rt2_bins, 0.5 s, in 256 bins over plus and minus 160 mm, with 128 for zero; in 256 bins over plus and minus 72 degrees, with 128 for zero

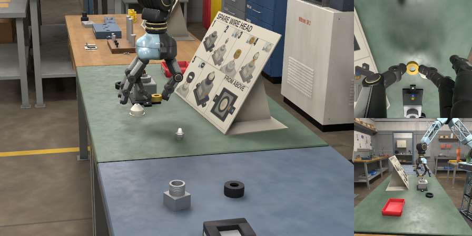R 654 -106 958, 0 0 -100, -93 36 0, 26, tips 0 -27 175, 30 95 176, 0 22 177, -30 95 176. Camera -143 -1503 1436, 50 80 -32, 85 -52 1

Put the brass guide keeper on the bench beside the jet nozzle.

0 126 124 88 128 128 128 237 128 128 128 128 128 128 128 128 128 128 128 128
